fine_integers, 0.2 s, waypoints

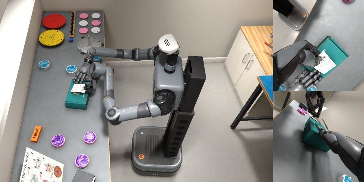R 641 -207 877, 13 33 -94, 32 88 35, 27, tips 58 103 74, 33 141 99, 6 152 103, -22 143 98. L 606 -51 981, 85 -10 -52, 51 -15 85, 0, tips 22 -56 116, 25 -67 125, 6 -65 125, -13 -40 67. Base. Camera 264 1069 2408, -2 -62 -79, -100 -4 5
64071,-20727,87688,5243,29800,5361,2669,5778,10307,7424,3308,14096,9897,560,15155,10344,-2176,14325,9823,60568,-5109,98100,17536,14220,8798,0,2165,-5553,11642,2528,-6655,12509,560,-6479,12515,-1311,-4035,6665,0,0,0

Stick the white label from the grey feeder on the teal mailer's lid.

64518,-20542,89426,4885,30090,4925,2454,5784,10302,7427,3315,14299,9533,560,15029,10354,-2143,14333,9793,61402,-5337,97245,17119,14807,9407,45,2212,-5791,11477,2532,-6307,12432,560,-6383,12472,-1308,-4099,6663,0,0,-1
